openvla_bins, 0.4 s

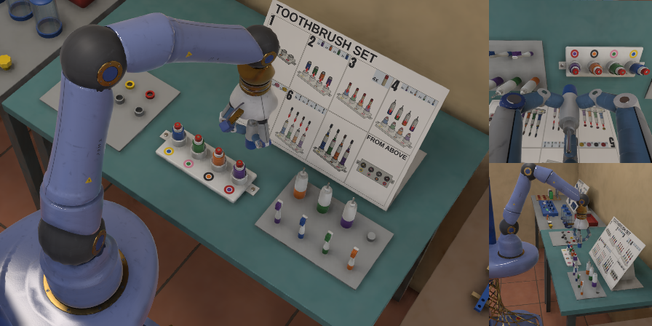R 15 -60 1468, -3 57 82, -41 -76 51, 19, tips 0 -19 132, 15 9 132, -15 8 132. Base. Camera 2186, 4 -57 -82

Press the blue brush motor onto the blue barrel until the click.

61 97 151 128 128 128 8 128 128 128 128 128 128 128 128 128 128 128 128
